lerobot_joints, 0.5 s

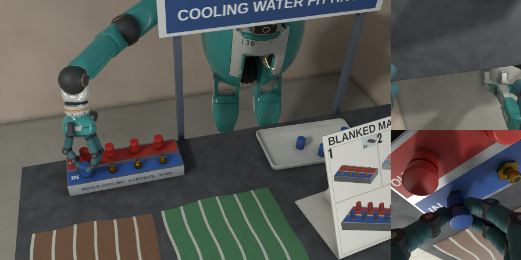R joints 68 57 -30 32 68 -75 -88, 630 -560 76, 34 0 -94, 31 95 11, 15, tips 0 -14 144, 12 17 145, -12 18 146. L joints 13 111 8 100 -69 91 -74, 374 485 267, 13 0 -99, 0 -100 0, 126, tips 0 75 145, 12 -74 147, -12 -74 147. Torso joints 480. Base. Camera 1458 -307 877, -77 4 -64, 6 100 -1
{"right_j1.pos": 68.3, "right_j2.pos": 57.4, "right_j3.pos": -30.3, "right_j4.pos": 32.3, "right_j5.pos": 67.7, "right_j6.pos": -75.1, "right_j7.pos": -88.3, "right_grip.pos": 12, "right_thumb_x.pos": 0.0, "right_thumb_y.pos": -14.2, "right_thumb_z.pos": 144.3, "right_index_x.pos": 11.5, "right_index_y.pos": 16.8, "right_index_z.pos": 145.3, "right_middle_x.pos": -11.5, "right_middle_y.pos": 18.5, "right_middle_z.pos": 146.2, "left_j1.pos": 13.4, "left_j2.pos": 110.8, "left_j3.pos": 8.5, "left_j4.pos": 99.7, "left_j5.pos": -69.3, "left_j6.pos": 91.2, "left_j7.pos": -73.7, "left_grip.pos": 100, "left_thumb_x.pos": 0.0, "left_thumb_y.pos": 75.1, "left_thumb_z.pos": 145.5, "left_index_x.pos": 11.5, "left_index_y.pos": -74.1, "left_index_z.pos": 146.5, "left_middle_x.pos": -11.5, "left_middle_y.pos": -74.1, "left_middle_z.pos": 146.5, "t1.pos": 480.1, "forward.pos": 0.0, "left.pos": 0.0, "turn_left.pos": 0.0}

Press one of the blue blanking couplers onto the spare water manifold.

{"right_j1.pos": 68.4, "right_j2.pos": 57.1, "right_j3.pos": -30.4, "right_j4.pos": 31.8, "right_j5.pos": 67.5, "right_j6.pos": -74.9, "right_j7.pos": -88.4, "right_grip.pos": 16, "right_thumb_x.pos": 0.0, "right_thumb_y.pos": -18.1, "right_thumb_z.pos": 145.1, "right_index_x.pos": 11.5, "right_index_y.pos": 20.1, "right_index_z.pos": 146.1, "right_middle_x.pos": -11.5, "right_middle_y.pos": 21.8, "right_middle_z.pos": 146.9, "left_j1.pos": 12.9, "left_j2.pos": 111.3, "left_j3.pos": 8.1, "left_j4.pos": 99.7, "left_j5.pos": -68.9, "left_j6.pos": 90.5, "left_j7.pos": -74.0, "left_grip.pos": 100, "left_thumb_x.pos": 0.0, "left_thumb_y.pos": 75.1, "left_thumb_z.pos": 145.5, "left_index_x.pos": 11.5, "left_index_y.pos": -74.1, "left_index_z.pos": 146.5, "left_middle_x.pos": -11.5, "left_middle_y.pos": -74.1, "left_middle_z.pos": 146.5, "t1.pos": 480.7, "forward.pos": -0.1, "left.pos": 0.0, "turn_left.pos": 0.0}
